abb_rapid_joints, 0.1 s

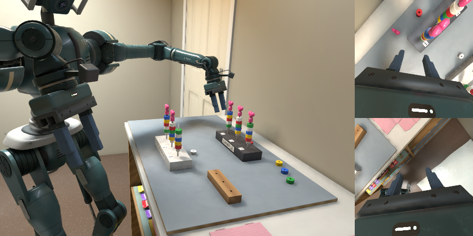R joints 112 67 -105 107 -89 75 28, 497 -316 245, 33 7 -94, 22 -98 0, 60. L joints 91 75 -97 88 -89 63 0, 514 458 144, 34 -9 -94, -22 -97 1, 49. Torso joints 421. Base. Camera 844 -634 460, -43 85 -31, 89 45 2
T_ROB_R: MoveAbsJ [111.9,66.5,-104.9,106.6,-89.4,74.8,27.5], vmax, fine, tool0;
T_ROB_R: g_MoveTo 59.8;
T_ROB_L: MoveAbsJ [90.6,75.2,-97.5,88.3,-89.2,62.6,0.1], vmax, fine, tool0;
T_ROB_L: g_MoveTo 49.3;
Set_torso [421.1];
Set_base [0.0,0.0,0.0];

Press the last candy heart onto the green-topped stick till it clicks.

T_ROB_R: MoveAbsJ [112.0,66.5,-104.9,106.5,-89.2,75.0,27.5], vmax, fine, tool0;
T_ROB_L: MoveAbsJ [87.9,67.9,-99.4,71.2,-79.9,58.4,-18.8], vmax, fine, tool0;
Set_torso [419.8];
